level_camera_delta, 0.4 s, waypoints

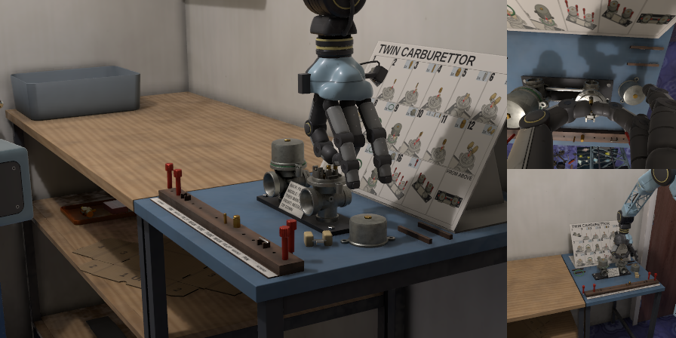R 126 327 1353, 0 100 1, 45 0 -89, 0, tips 0 -13 158, 30 96 176, 0 10 160, -30 98 175. Base. Camera 1232, -1 24 97, 100 3 0

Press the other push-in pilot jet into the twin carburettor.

R500518500499500500500t500518488i500499501m500472480r500498501 B500500500
